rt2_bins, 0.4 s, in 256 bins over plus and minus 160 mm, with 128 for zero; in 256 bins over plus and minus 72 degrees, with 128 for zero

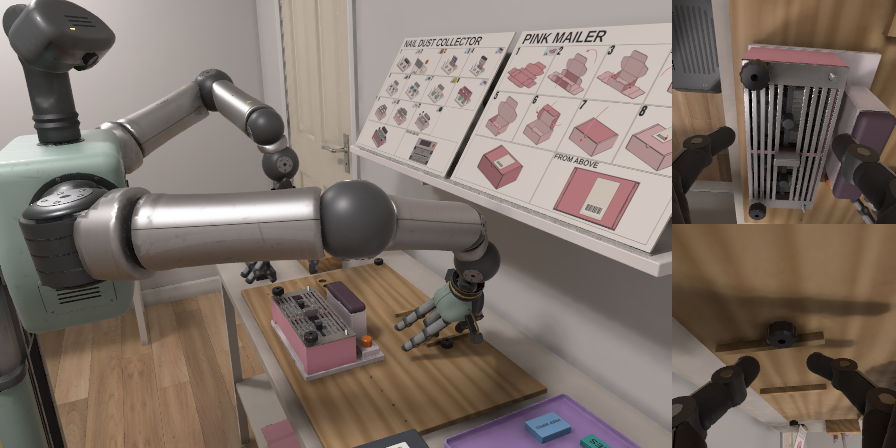R 693 -152 59, 11 50 -86, -99 16 -4, 35, tips 0 -28 145, 23 98 133, 0 25 146, -23 97 134. L 440 64 156, 0 -12 -99, 100 -1 0, 73, tips 0 46 145, 23 -100 132, 0 -45 147, -23 -99 132. Base. Camera 145 -936 614, 35 88 -32, 92 -38 -4

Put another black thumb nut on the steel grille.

0 128 128 128 128 128 128 180 128 128 128 128 130 126 128 128 128 128 130 126 142 214 136 121 128 128 103 128 128 128 128 128 128 128 128 128 128 127 127 128 128 128
